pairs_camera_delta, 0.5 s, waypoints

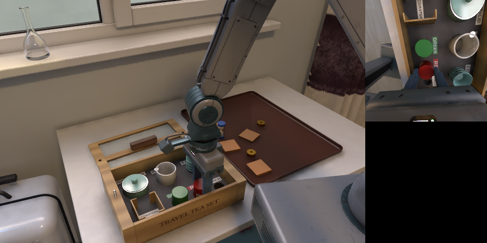R 48 154 718, 2 83 55, -45 -49 75, 39. Base. Camera 594, -1 -84 -55

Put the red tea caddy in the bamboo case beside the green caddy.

position x=+0 y=+0 z=+0 rotation rx=+0.0 ry=+0.0 rz=-0.1 grip=+11 | base forward=+0 left=+0 turn_left=+0.0
